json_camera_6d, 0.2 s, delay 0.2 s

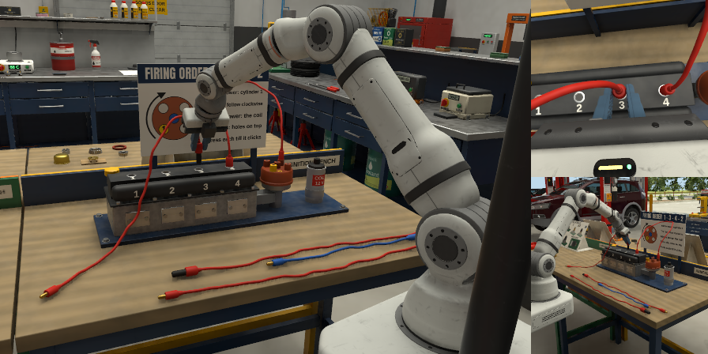R -179 -85 1283, -27 62 74, 91 -9 40, 20. Base. Camera 559, 4 -95 -32
{"arm": {"position": [-0.179, -0.085, 1.283], "rotation": [-0.311, -0.784, 0.538, 0.912, -0.086, 0.402], "gripper": 0.020}, "base": [0.000, 0.000, 0.000]}

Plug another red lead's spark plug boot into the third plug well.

{"arm": {"position": [-0.180, -0.066, 1.291], "rotation": [-0.307, -0.788, 0.533, 0.912, -0.082, 0.403], "gripper": 0.000}, "base": [0.000, 0.000, 0.000]}
